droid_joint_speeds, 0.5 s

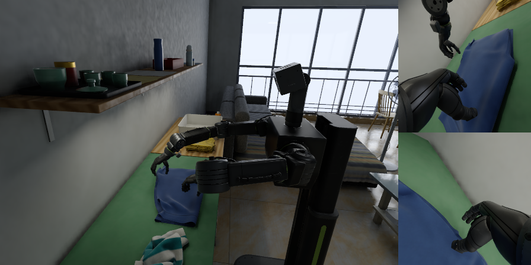R joints 72 29 -79 72 60 -53 25, 661 -104 866, 0 1 -100, 92 40 0, 48, tips 13 9 105, 17 69 106, 4 69 105, -11 70 102, -22 69 93. L joints 97 33 -120 123 35 -53 85, 457 31 868, 5 -2 -100, -87 49 -6, 48, tips 12 -9 104, 17 -70 105, 3 -70 105, -10 -70 102, -24 -72 92. Torso joints 685. Base. Camera 306 910 1500, 14 -93 -35, -99 -15 2

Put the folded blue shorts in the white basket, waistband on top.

[-0.05, -0.25, -0.04, -0.25, -0.01, 0.06, -0.08, 0.41, 0.000, 0.000, 0.000, 0.000, 0.000, 0.000, 0.000, 0.000, 0.000, 0.000, 0.000, 0.000, 0.000, 0.000, 0.000, -0.21, -0.30, 0.04, -0.12, -0.17, -0.10, 0.08, 0.40, 0.000, 0.000, 0.000, 0.000, 0.000, 0.000, 0.000, 0.000, 0.000, 0.000, 0.000, 0.000, 0.000, 0.000, 0.000, 0.003, 0.000, 0.000, 0.000]
